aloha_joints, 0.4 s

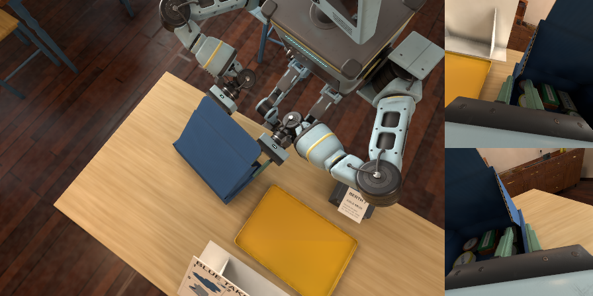R joints 127 27 -125 133 3 -102 126, 523 -123 101, 97 -3 -24, -5 -100 -8, 26. L joints 126 30 -125 133 0 -99 124, 531 129 103, 98 1 -22, 3 -100 8, 26. Torso joints 351. Base. Camera 734 229 946, -21 -25 -94, -72 69 -2
[2.206, 0.519, -2.174, 2.313, -0.006, -1.720, 2.166, 0.24, 2.218, 0.468, -2.184, 2.320, 0.049, -1.773, 2.205, 0.24, 0.351, 0.000, 0.000, 0.000]

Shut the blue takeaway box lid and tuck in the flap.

[2.327, 0.694, -2.062, 2.455, 0.341, -1.575, 2.039, 0.24, 2.344, 0.665, -2.059, 2.470, 0.397, -1.603, 2.081, 0.24, 0.351, 0.000, 0.000, 0.000]
